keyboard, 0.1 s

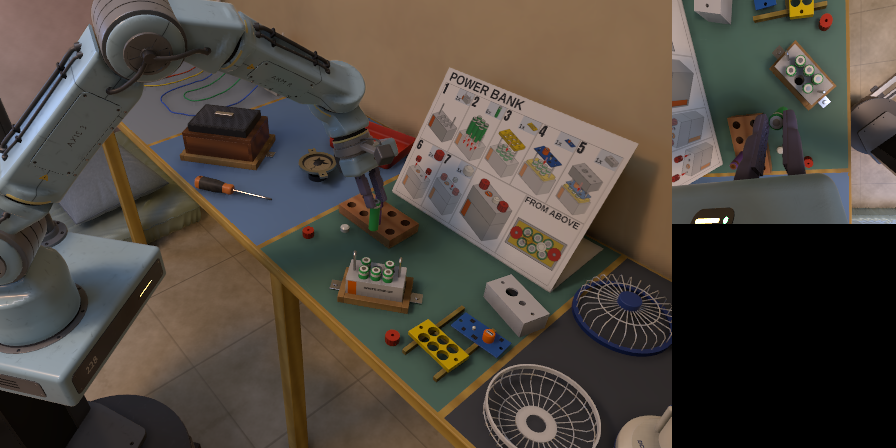R 62 558 753, 33 88 -35, -72 -1 -69, 17. Base. Camera 725, 0 63 78, 100 0 0

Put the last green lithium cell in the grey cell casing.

> d1 f7 s15 e2 x3
